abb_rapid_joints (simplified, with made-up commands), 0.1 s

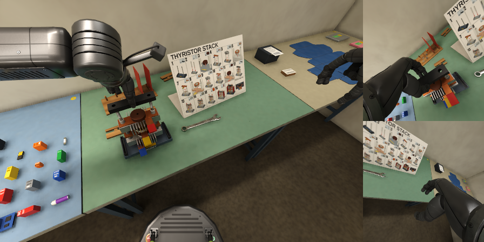R joints 109 87 -75 116 -94 84 -151, 405 -405 316, 0 0 -100, 100 0 0, 62, tips 15 8 124, 23 85 125, 6 85 126, -10 41 66, -21 39 59. L joints 118 42 -98 125 74 -95 105, 430 154 254, 0 -2 -100, -92 -40 1, 24, tips 15 -27 124, 23 -66 125, 6 -66 125, -10 -43 56, -22 -42 51. Torso joints 260. Base. Head 0 48. Camera 104 -1 563, 62 0 -79, 0 -100 0
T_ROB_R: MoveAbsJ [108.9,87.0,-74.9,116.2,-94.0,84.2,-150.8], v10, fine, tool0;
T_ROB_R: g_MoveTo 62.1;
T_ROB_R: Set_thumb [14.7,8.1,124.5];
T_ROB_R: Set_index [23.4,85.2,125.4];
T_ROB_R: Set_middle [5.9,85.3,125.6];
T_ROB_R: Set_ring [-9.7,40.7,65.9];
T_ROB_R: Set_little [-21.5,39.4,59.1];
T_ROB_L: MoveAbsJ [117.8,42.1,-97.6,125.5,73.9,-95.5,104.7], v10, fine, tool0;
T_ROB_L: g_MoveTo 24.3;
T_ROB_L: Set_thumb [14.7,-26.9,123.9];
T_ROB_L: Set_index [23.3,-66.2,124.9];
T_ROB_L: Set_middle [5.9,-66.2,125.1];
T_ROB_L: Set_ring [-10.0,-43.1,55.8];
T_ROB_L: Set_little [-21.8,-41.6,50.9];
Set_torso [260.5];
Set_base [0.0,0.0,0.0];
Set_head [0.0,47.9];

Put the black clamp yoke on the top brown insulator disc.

T_ROB_R: g_MoveTo 62.6;
T_ROB_R: Set_thumb [14.8,8.2,124.5];
T_ROB_R: Set_ring [-9.8,40.7,65.4];
T_ROB_R: Set_little [-21.3,39.4,58.5];
T_ROB_L: MoveAbsJ [117.8,41.7,-97.8,125.4,73.8,-95.9,105.3], v20, fine, tool0;
T_ROB_L: g_MoveTo 9.7;
T_ROB_L: Set_thumb [17.3,-52.9,114.9];
T_ROB_L: Set_index [21.7,-53.0,120.9];
T_ROB_L: Set_middle [5.5,-53.0,119.8];
T_ROB_L: Set_ring [-10.1,-43.4,55.7];
T_ROB_L: Set_little [-21.4,-41.6,50.9];
Set_base [0.1,0.0,0.0];
Set_head [0.1,48.0];
